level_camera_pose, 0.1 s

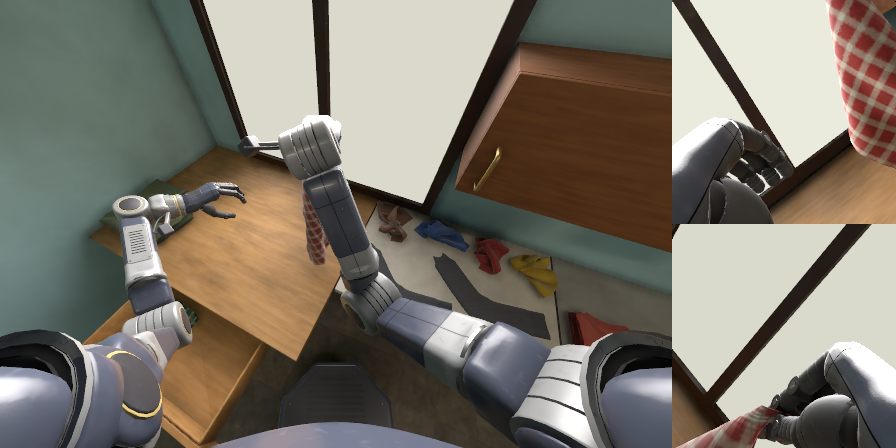R -46 315 454, 1 91 42, 0 -42 91, 0, tips 16 42 126, 23 52 126, 4 52 128, -13 47 121, -28 49 110. L -307 516 467, 52 81 28, -58 58 -57, 42, tips 15 -19 124, 21 -75 125, 4 -75 125, -12 -76 121, -28 -78 109. Base. Head 0 52. Camera 1528, 0 79 61, 100 0 0
R489579364501591542500458591000t500500500i500500500m500500500r500500500l500500500 L423629367552581528442558443042t500500500i500500500m500500500r500500500l500500500 B500500500 E500500

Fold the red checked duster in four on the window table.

Rt504543478i495476488m501484491
